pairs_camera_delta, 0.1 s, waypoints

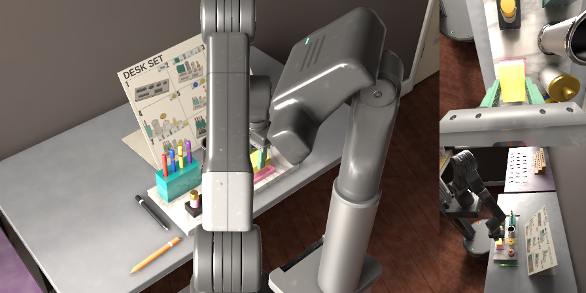R 92 33 1516, 1 74 67, -64 -51 58, 44. Base. Camera 1926, -2 -74 -67

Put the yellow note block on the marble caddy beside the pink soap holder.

position x=+9 y=+4 z=+18 rotation rx=+0.4 ry=+1.1 rz=+0.3 grip=-9 | base forward=+0 left=+0 turn_left=+0.0
